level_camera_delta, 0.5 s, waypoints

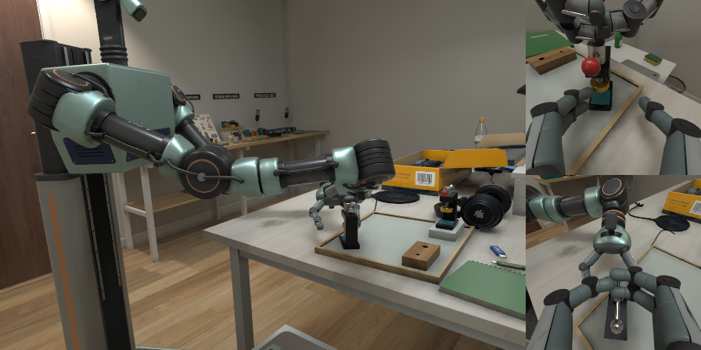R 189 232 861, -5 50 86, 100 -1 7, 0, tips 0 -6 129, 12 4 130, -12 3 128. L 175 311 875, -5 46 -89, -100 -1 5, 67, tips 0 45 146, 12 -36 146, -12 -43 146. Base. Camera 1108, -1 19 98, 100 6 0

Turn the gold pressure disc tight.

R497512497500500502501t500501500i500499500m500500502 L493500486500500500504t500499500i500492500m500500500 B500500500
